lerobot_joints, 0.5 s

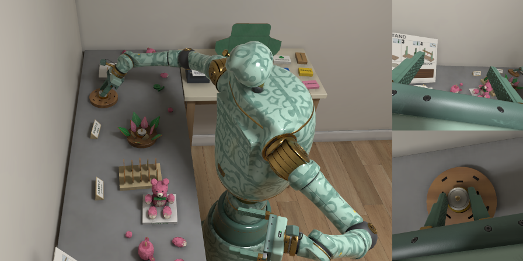R joints 7 67 0 62 -110 52 -38, 457 -697 50, 60 -9 -80, -16 -99 0, 36. L joints -42 48 80 126 153 -65 157, 329 424 411, 80 -59 -8, -59 -80 6, 110. Torso joints 341. Base. Camera 723 939 1363, -31 -65 -69, -93 37 7
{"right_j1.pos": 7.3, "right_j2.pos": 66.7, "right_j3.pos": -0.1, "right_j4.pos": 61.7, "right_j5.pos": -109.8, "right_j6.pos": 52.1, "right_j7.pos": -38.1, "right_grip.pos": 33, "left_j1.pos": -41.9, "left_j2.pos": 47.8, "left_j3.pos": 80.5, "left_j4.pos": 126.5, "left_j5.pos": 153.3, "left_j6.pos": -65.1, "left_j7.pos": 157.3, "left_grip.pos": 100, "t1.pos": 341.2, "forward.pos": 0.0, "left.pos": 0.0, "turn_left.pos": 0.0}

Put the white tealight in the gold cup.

{"right_j1.pos": 8.3, "right_j2.pos": 65.9, "right_j3.pos": -0.7, "right_j4.pos": 60.5, "right_j5.pos": -109.7, "right_j6.pos": 51.7, "right_j7.pos": -39.1, "right_grip.pos": 44, "left_j1.pos": -41.9, "left_j2.pos": 47.8, "left_j3.pos": 80.5, "left_j4.pos": 126.6, "left_j5.pos": 153.2, "left_j6.pos": -65.0, "left_j7.pos": 157.3, "left_grip.pos": 100, "t1.pos": 341.1, "forward.pos": 0.0, "left.pos": 0.0, "turn_left.pos": 0.0}
